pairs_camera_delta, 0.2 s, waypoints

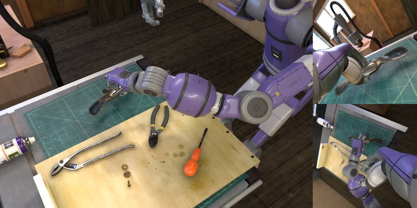R 1 -248 795, 23 90 -36, -41 43 81, 21, tips 15 29 124, 24 65 125, 6 65 125, -10 41 65. L -133 -49 970, -30 47 83, 74 67 -11, 25, tips 15 -29 124, 24 -68 125, 6 -71 125, -10 -43 55. Camera 1618, 1 -66 -75

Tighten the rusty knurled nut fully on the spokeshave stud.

R: position x=+0 y=+0 z=+0 grip=+1 thumb thumb_x=+0 thumb_y=+0 thumb_z=+0 middle middle_x=+0 middle_y=+0 middle_z=+0 ring ring_x=+0 ring_y=+0 ring_z=+0 | L: position x=+0 y=+0 z=+0 rotation rx=+0.0 ry=-0.2 rz=+0.0 grip=-15 thumb thumb_x=+1 thumb_y=-23 thumb_z=-7 index index_x=-2 index_y=+10 index_z=-3 middle middle_x=-1 middle_y=+15 middle_z=-7 ring ring_x=+0 ring_y=+0 ring_z=+0
